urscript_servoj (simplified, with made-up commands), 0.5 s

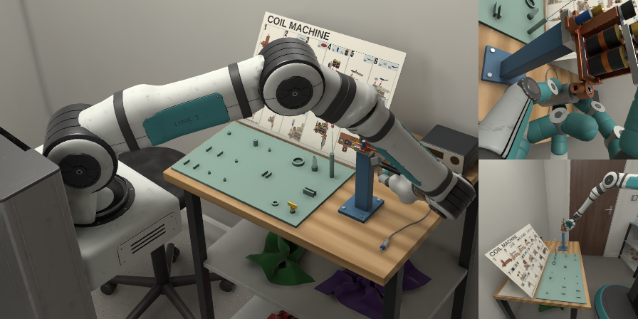R joints 38 69 71 -113 -78 129, 668 -187 149, 43 81 -40, 89 -46 2, 23, tips 0 -8 147, 111 -37 129, 12 23 146, -14 21 146, 20 7 93. Torso joints 789. Base. Camera -444 -944 1162, 54 60 -59, 71 -70 -6
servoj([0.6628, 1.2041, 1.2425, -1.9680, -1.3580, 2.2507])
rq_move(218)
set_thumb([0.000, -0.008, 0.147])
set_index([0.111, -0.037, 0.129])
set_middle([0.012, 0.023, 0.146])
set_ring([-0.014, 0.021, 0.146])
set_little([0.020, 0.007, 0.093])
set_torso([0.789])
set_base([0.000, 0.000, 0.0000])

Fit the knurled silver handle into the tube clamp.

servoj([0.6630, 1.2065, 1.2428, -1.9679, -1.3574, 2.2488])
rq_move(179)
set_thumb([0.000, -0.024, 0.145])
set_index([0.112, -0.037, 0.129])
set_middle([0.020, 0.032, 0.145])
set_ring([-0.021, 0.032, 0.145])
set_base([0.000, 0.000, 0.0002])
